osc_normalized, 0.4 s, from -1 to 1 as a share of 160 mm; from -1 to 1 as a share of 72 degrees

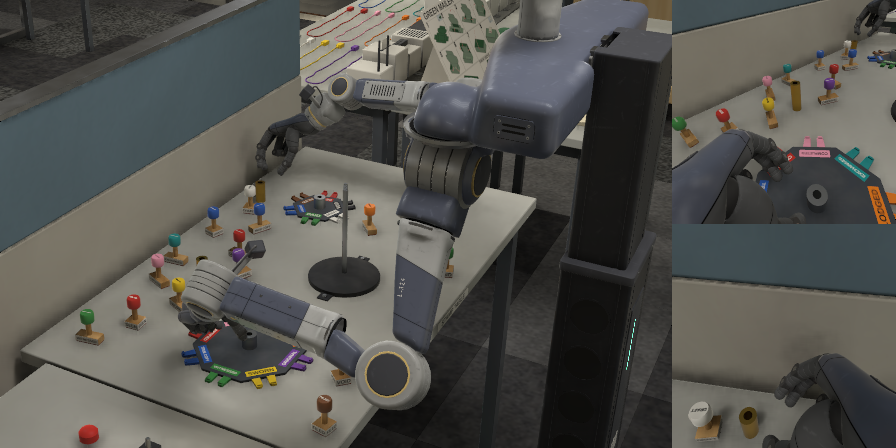R 694 -320 69, 9 54 -84, 98 -18 0, 38, tips 15 20 124, 24 73 125, 6 73 125, -10 40 66, -22 39 60. L 435 250 59, -17 -45 -87, -94 34 0, 41, tips 15 -19 124, 24 -75 125, 6 -75 125, -10 -40 66, -22 -39 59. Base. Camera -366 1414 1005, 41 -78 -47, -89 -46 1

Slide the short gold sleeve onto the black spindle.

[0.005, -0.007, -0.009, 0.004, 0.001, 0.002, 0.22, 0.000, 0.000, 0.000, 0.000, 0.000, 0.000, 0.000, 0.000, 0.000, 0.000, 0.000, 0.000, 0.000, 0.000, 0.000, 0.000, 0.000, 0.000, 0.000, 0.000, 0.000, 0.14, 0.000, 0.000, 0.000, 0.000, 0.000, 0.000, 0.000, 0.000, 0.000, 0.000, 0.000, 0.000, 0.000, 0.000, 0.000, 0.000, 0.000, 0.000]
